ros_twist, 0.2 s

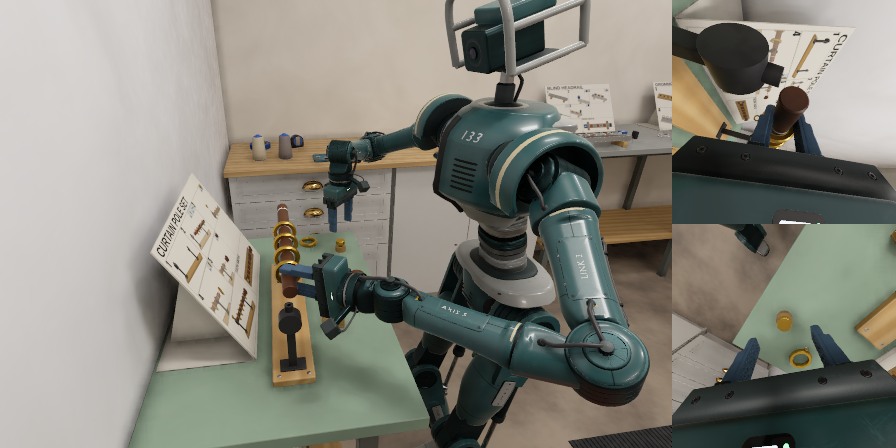R 341 -229 93, 0 -1 -100, 65 76 -1, 72. L 507 162 174, 80 -60 -8, 11 0 99, 27. Base. Camera 518 833 605, -14 -89 -43, -99 16 -1

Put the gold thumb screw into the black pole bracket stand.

right_twist: {linear: {x: 0.000, y: 0.000, z: 0.000}, angular: {x: 0.00, y: 0.00, z: 0.00}}
right_gripper: {position: 0.072}
left_twist: {linear: {x: 0.011, y: 0.001, z: -0.101}, angular: {x: 0.00, y: 0.00, z: 0.00}}
left_gripper: {position: 0.000}
cmd_vel: {linear: {x: 0.000, y: 0.000}, angular: {z: 0.00}}
